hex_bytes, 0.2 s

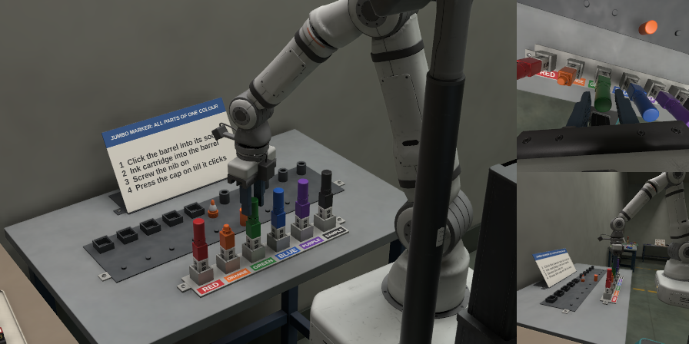R -19 901 1443, 0 100 1, 56 0 83, 35. Base. Camera 1036, 0 49 87, 100 1 0

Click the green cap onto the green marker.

7F57FE775800800800AEE800800800
